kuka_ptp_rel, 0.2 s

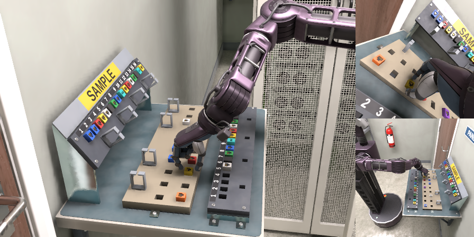R joints 97 16 -118 94 54 -60 94, 558 14 41, 0 0 -100, 100 3 0, 16, tips 13 19 105, 13 59 106, 5 37 63, -8 34 56, -18 33 50. Torso joints 656. Base. Camera 380 789 597, 22 -85 -47, -97 -23 -5

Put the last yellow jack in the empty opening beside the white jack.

PTP_REL {A1 -0.76, A2 0.03, A3 -0.18, A4 -0.28, A5 -0.83, A6 0.25, A7 0.29}
